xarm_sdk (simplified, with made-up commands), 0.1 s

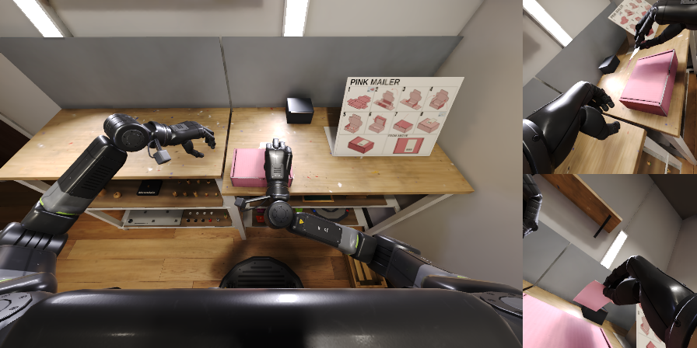R 466 -31 167, 92 -1 -38, 38 0 92, 0, tips 15 42 124, 21 53 126, 4 53 125, -12 49 121, -28 49 109. L 472 185 151, 18 -19 -96, -67 70 -26, 30, tips 15 -24 125, 21 -69 125, 4 -70 125, -12 -70 122, -28 -72 109. Base. Head 0 54. Camera 78 1 586, 56 0 -83, 0 -100 0
right.set_servo_cartesian([465.5, -30.6, 166.9, 112.5, -0.1, 89.4])
right.set_gripper_position(0)
right.move_thumb(14.9, 41.9, 124.1)
right.move_index(21.1, 52.5, 125.7)
right.move_middle(3.7, 53.4, 124.7)
right.move_ring(-12.0, 49.0, 121.1)
right.move_little(-27.5, 49.4, 109.4)
left.set_servo_cartesian([472.4, 185.1, 150.9, -164.8, -0.1, -136.2])
left.set_gripper_position(268)
left.move_thumb(15.4, -24.2, 124.6)
left.move_index(20.8, -69.4, 125.4)
left.move_middle(3.8, -69.6, 125.1)
left.move_ring(-12.2, -70.0, 121.6)
left.move_little(-27.6, -72.0, 109.3)
base.move(0.0, 0.0, 0.0)
head.move(-0.1, 54.1)

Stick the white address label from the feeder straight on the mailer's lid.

right.set_servo_cartesian([450.7, -20.4, 162.4, 112.2, 0.0, 89.4])
right.move_thumb(16.0, 52.5, 120.3)
right.move_index(20.4, 45.0, 122.9)
right.move_middle(4.0, 49.6, 122.9)
right.move_ring(-12.6, 49.4, 121.2)
right.move_little(-27.4, 50.1, 109.3)
left.set_servo_cartesian([472.4, 185.1, 151.0, -164.8, -0.1, -136.2])
left.set_gripper_position(266)
left.move_thumb(15.5, -24.7, 124.6)
left.move_index(20.8, -69.6, 125.5)
left.move_middle(3.8, -69.7, 125.0)
left.move_little(-27.4, -71.3, 109.3)
base.move(-0.1, 0.0, 0.0)
